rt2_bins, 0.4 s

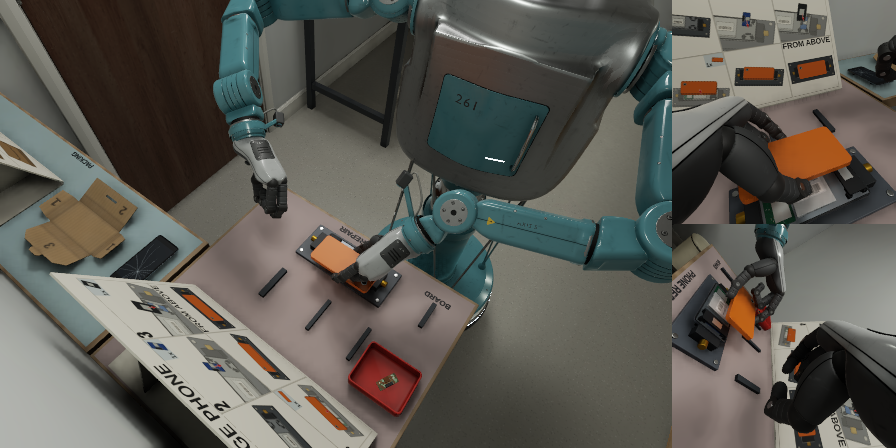R 496 -279 104, 43 13 -89, 42 85 32, 6, tips 18 32 106, 18 63 108, 6 44 74. L 491 -111 58, -7 -58 -81, -99 13 0, 35, tips 15 -13 125, 16 -82 125, 6 -44 63. Base. Camera 858 45 739, -52 -26 -81, -48 88 2

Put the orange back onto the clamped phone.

0 128 128 128 128 128 128 240 128 128 128 128 128 128 128 128 128 111 123 120 128 129 127 203 128 128 128 128 128 128 128 128 128 128 128 128
